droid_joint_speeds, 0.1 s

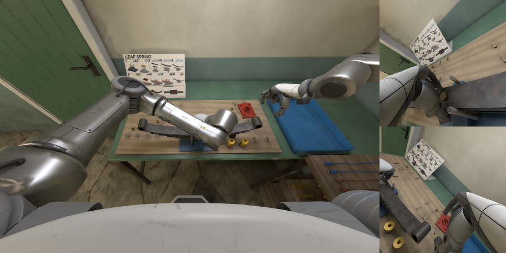R joints 102 98 -118 118 -96 29 -158, 514 -351 277, 1 0 -100, 94 35 1, 38, tips 13 13 128, 16 89 129, 7 47 80, -11 43 72. L joints 76 13 -94 112 53 -116 142, 491 -50 132, -4 17 -98, -87 -50 -5, 16, tips 16 -28 122, 18 -73 124, 7 -47 80, -11 -43 71. Torso joints 802. Base. Head 0 55. Camera 127 -3 690, 57 0 -82, 0 -100 0

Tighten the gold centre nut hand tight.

[-0.01, 0.00, 0.00, 0.00, -0.01, -0.01, 0.01, 0.63, 0.000, 0.000, 0.000, 0.000, 0.000, 0.000, 0.000, 0.000, 0.000, 0.000, 0.000, 0.000, 0.07, -0.04, -0.04, -0.07, 0.15, 0.01, 0.13, 0.85, 0.000, 0.000, 0.000, 0.000, 0.000, 0.000, 0.000, 0.000, 0.000, 0.000, 0.000, 0.000, 0.004, 0.000, 0.000, 0.00, 0.00, 0.00]
